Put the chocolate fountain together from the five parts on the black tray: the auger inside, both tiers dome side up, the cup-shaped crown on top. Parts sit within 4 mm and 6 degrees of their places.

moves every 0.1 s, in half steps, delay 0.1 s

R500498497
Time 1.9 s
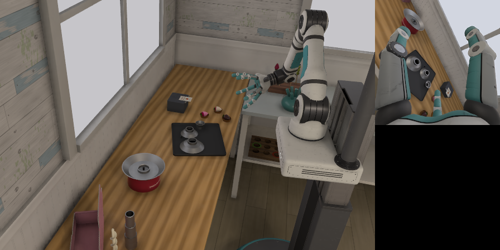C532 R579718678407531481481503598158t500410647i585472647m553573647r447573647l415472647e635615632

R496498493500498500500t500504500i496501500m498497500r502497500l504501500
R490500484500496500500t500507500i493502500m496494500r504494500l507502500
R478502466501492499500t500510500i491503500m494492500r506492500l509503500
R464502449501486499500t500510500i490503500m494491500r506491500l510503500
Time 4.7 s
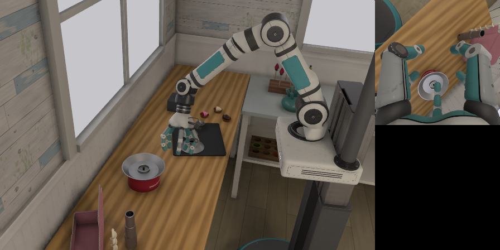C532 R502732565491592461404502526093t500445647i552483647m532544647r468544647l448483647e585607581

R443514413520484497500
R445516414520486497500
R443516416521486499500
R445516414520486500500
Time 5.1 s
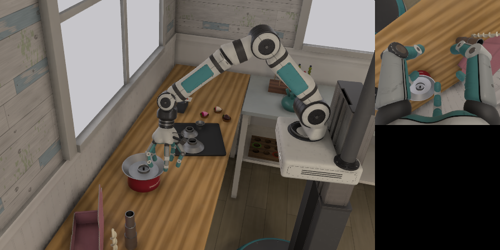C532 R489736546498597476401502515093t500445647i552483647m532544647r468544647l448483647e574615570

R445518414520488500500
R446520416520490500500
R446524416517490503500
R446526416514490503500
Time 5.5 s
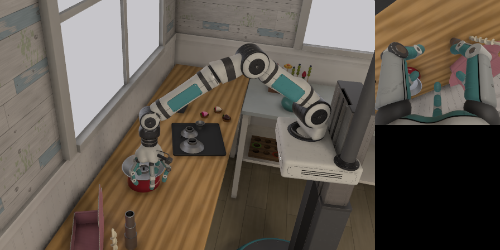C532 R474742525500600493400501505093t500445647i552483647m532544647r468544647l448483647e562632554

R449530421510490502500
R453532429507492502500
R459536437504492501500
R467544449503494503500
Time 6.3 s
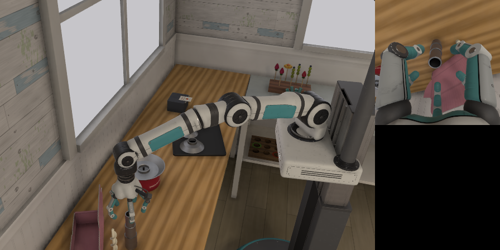C532 R460758504501600501400501497093t500445647i552483647m532544647r468544647l448483647e551667541

hold
hold
hold
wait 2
R506496503
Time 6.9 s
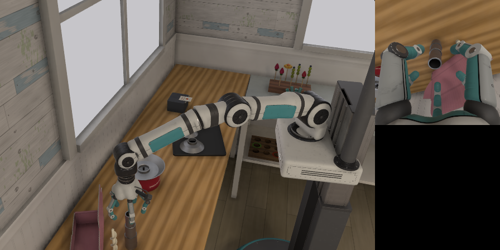C532 R460758504500600500400500497093t500445647i552483647m532544647r468544647l448483647e551668541

hold
R504494504
hold
hold
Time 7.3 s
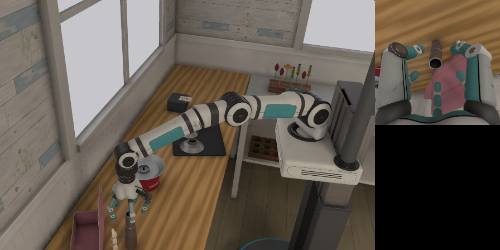C532 R460758505500600500400500497093t500445647i552483647m532544647r468544647l448483647e551667541

R504500501t500502500i498501500m499498500r501498500l502501500
R504502501t500505500i495501500m497496500r503496500l505502500
R506504503t500505500
R506506506t500505500i495501500m497496500r503496500l505501500
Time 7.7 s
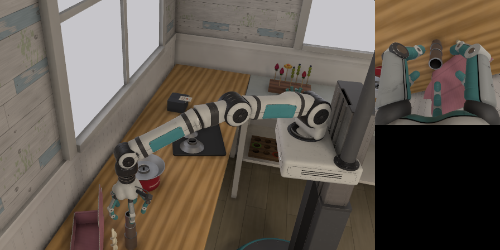C532 R460759505500600500400500497088t500448647i549484647m531542647r469542647l451484647e551667541

R506506506t500505500i495502500m497496500r503496500l505501500
R506508506499500501500t500505500i495502500m497496500r503496500l505501500
R506508503t500505500i495502500m497496500r503496500l505502500
R506506503t500505500i495502500m497496500r503496500l505502500
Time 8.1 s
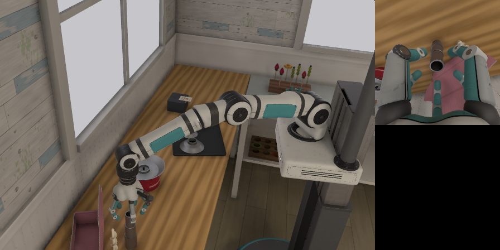C532 R461761505500600500400500497077t500454647i544486647m527538647r473538647l456486647e551666542

R506508503t500505500i495502500m497496500r503496500l505502500
R503508503t500505500i495502500m497496500r503496500l505502500
R503508503t500505500i495502500m497496500r503496500l505502500
R503508503t500505500i495502500m497496500r503496500l505502500
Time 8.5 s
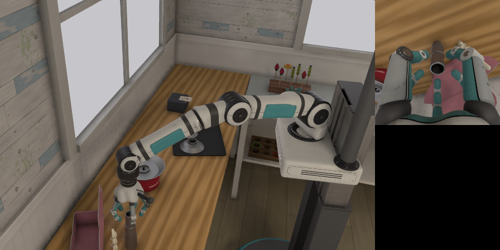C532 R461763505500600500400500497066t500460647i538488647m524533647r476533647l462488647e551667542

R503508503t500505500i495502500m497496500r503496500l505502500
R503506503t500505500i495501500m497496500r503496500l505501500
R504506501t500505500i495501500m497496500r503496500l505501500
R504508501t500505500i495501500m497496500r503496500l505501500
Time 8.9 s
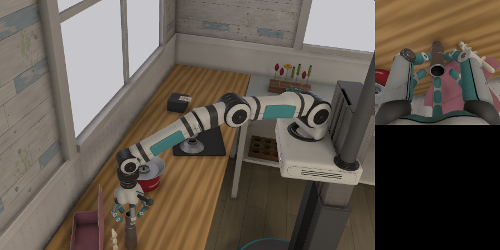C532 R461765506500600500400500497054t500466647i533490647m521529647r479529647l467490647e551668542

R504510501t500505500i495502500m497496500r503496500l505502500
R503508503t500505500i495502500m497496500r503496500l505502500
R503506503t500505500i495502500m497496500r503496500l505502500
Rt500505500i495502500m497496500r503496500l505502500
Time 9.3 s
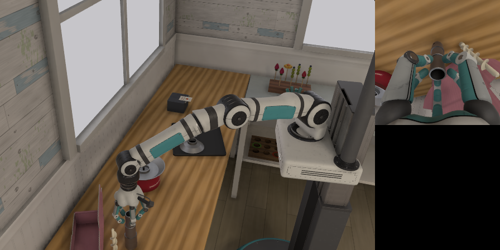C532 R461768506500600500400500497043t500472647i527491647m518524647r482524647l473491647e551670541

Rt500505500i494502500m497496500r503496500l506502500
Rt500505500i494502500m497496500r503496500l506502500
Rt500505500i494502500m497495500r503496500l506502500
Rt500501499i498500499m499499499r501499499l502500499
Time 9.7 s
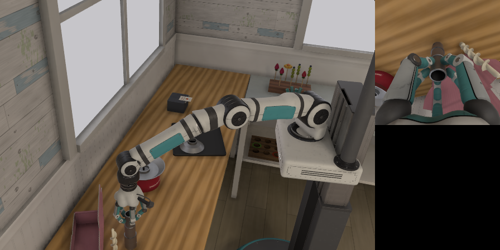C532 R461768506500600500400500497033t500478647i522493648m515521647r485521647l478493648e551670541

Rt500512493i482506489m489485490r511485490l518506489
Rt500523486i468510477m481474479r519473479l532510477
Rt500529481i461513468m476467470r524467470l540513468
Rm477468471l538512469
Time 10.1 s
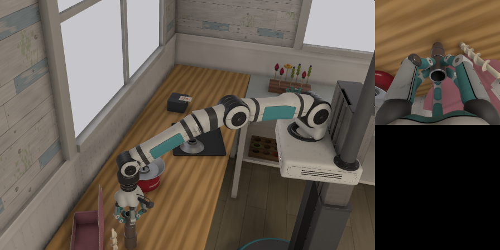C532 R461768506500600500400500497029t500480646i520494646m514519646r487520646l479493646e551670541

Ri463512470r522467471l537513469
Rt500526482l537515469
Rl536515470
R501490501
R503480500
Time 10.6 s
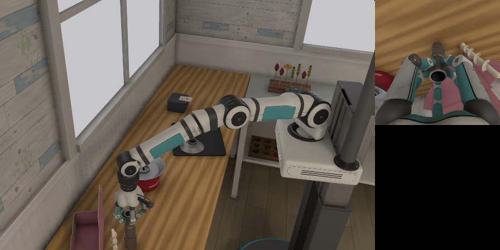C532 R461768506500600500400500497029t500480645i520494646m514519646r487520646l480492646e551670541

R504468504
R504458507i464511471m476469471r521466471l536517470
R504448527500504500500t500525483i465511472m475471471r519464470l535519469
R503440552500508500500
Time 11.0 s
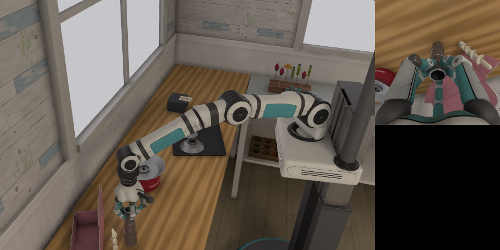C532 R461761506500600500400500497028t500481645i518494645m515517646r489523646l480491646e551666542

R506440578500512500500i467513473m474472472r517462470l537518469
R507448593500514500500r516461470l538515469
R506454601500514500500
R506460603500516500500
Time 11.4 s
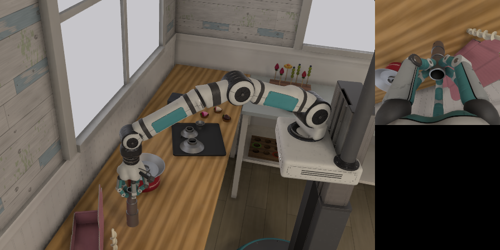C532 R462750524500600500400500506028t500481645i517493645m515517645r489523646l478493647e553650549

R504464605500516500500i468514474m474473472r516461469l538516468
R505466606501516499500
R505470606501518499500t500524484i469514475r515460469
R505472606500518500500
